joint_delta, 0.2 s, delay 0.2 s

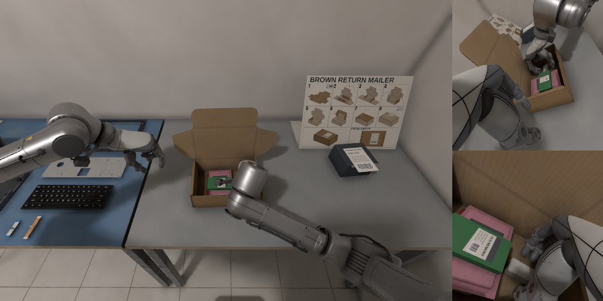R joints 26 20 -55 110 -5 -93 70, 561 -60 22, 4 0 -100, 99 -13 4, 48, tips 13 14 134, 26 78 136, 7 79 135, -11 43 71. L joints 31 70 -35 130 84 -55 -12, 519 223 173, 3 -8 -100, -37 93 -9, 19, tips 14 -26 134, 17 -76 136, 7 -47 80, -11 -44 71. Torso joints 761. Base. Head 0 47. Camera 134 2 659, 68 0 -73, 0 -100 0

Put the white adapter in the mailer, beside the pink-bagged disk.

R536496530566532411477494t501506500i500500500m500501500r500500499 L500500500500499500500501t500499500i499500500m500500500r500500500 B500500500
